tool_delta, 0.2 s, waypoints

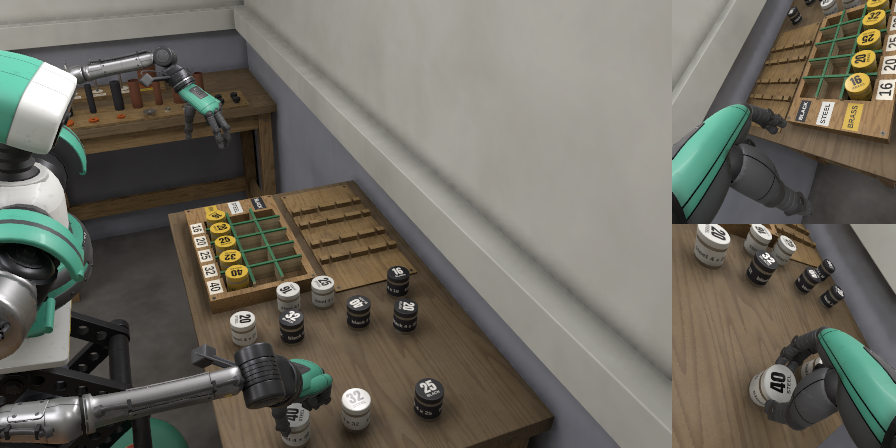R -70 725 592, -1 100 0, 41 1 91, 41, tips 15 18 124, 24 74 125, 6 73 125, -10 40 64, -21 40 58. L -341 601 1361, -1 100 -1, -91 -1 41, 93, tips 15 7 124, 24 -101 126, 7 -101 125, -10 -40 66, -21 -39 60. Base. Camera 1642, 0 54 84, 100 1 0

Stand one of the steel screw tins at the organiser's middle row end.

R504509450499500500485t501521496i499488498m500489497r500500497l500500497 L500501501500499501499t500500500i500500500m500499499r500500500l500500500 B500500500
